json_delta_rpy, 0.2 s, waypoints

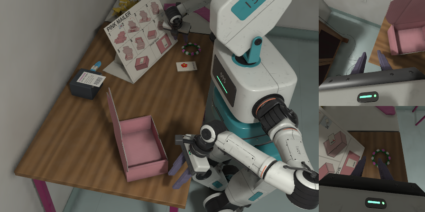R 103 -613 84, -32 -43 -85, -79 61 -1, 46. L 404 252 145, 41 -8 -91, -1 -100 9, 43. Base. Camera 657 975 1247, -19 -69 -70, -96 27 0

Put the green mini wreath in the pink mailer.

{"right": {"position": {"x": 0.0, "y": 0.0, "z": -0.5}, "rotation": {"roll": 0.0, "pitch": 0.0, "yaw": -0.3}}, "left": {"position": {"x": 0.4, "y": -0.5, "z": 0.0}}, "base": {"forward": -0.1, "left": 0.0, "turn_left": 0.0}}
